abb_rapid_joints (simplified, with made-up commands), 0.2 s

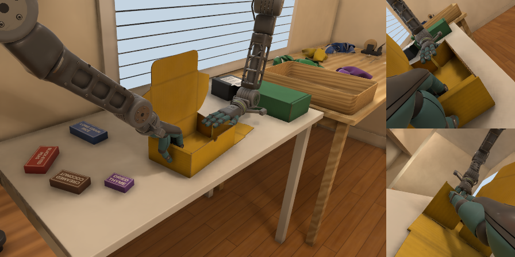R joints 19 38 -114 59 18 57 -3, 88 -145 732, -2 61 -79, -4 79 61, 30, tips 55 104 74, 27 144 97, 4 153 102, -18 144 98. L joints 12 53 -97 103 3 -9 7, 77 117 778, -1 -8 -100, -5 100 -8, 3, tips 17 -41 121, 24 -59 124, 4 -59 124, -12 -60 121. Torso joints 636. Base. Camera -450 680 1271, 56 -69 -46, -77 -64 4
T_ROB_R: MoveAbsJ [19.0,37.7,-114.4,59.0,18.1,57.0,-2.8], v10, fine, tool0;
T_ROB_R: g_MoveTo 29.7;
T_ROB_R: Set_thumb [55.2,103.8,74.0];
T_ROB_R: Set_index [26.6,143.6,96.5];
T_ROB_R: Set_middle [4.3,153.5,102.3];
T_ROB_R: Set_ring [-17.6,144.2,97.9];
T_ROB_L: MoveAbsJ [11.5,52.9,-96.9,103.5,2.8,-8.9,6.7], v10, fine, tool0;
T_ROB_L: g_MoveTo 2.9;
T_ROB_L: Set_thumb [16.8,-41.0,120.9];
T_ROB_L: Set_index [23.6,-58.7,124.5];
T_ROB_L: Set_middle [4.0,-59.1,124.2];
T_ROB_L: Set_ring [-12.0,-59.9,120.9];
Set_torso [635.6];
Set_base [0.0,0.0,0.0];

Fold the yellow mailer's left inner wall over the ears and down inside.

T_ROB_R: MoveAbsJ [18.9,37.5,-114.3,59.0,18.3,55.1,-3.1], v30, fine, tool0;
T_ROB_R: g_MoveTo 14.7;
T_ROB_R: Set_thumb [54.9,104.0,74.1];
T_ROB_R: Set_index [29.6,134.0,107.1];
T_ROB_R: Set_middle [4.4,153.4,102.4];
T_ROB_R: Set_ring [-21.6,141.1,100.9];
T_ROB_L: MoveAbsJ [9.9,54.2,-95.4,100.0,2.0,2.1,6.6], v80, fine, tool0;
T_ROB_L: g_MoveTo 0.6;
T_ROB_L: Set_thumb [18.2,-65.3,108.6];
T_ROB_L: Set_index [19.7,-37.0,114.4];
T_ROB_L: Set_middle [5.1,-48.0,118.1];
T_ROB_L: Set_ring [-11.5,-56.6,119.8];
Set_base [0.0,-0.1,0.0];
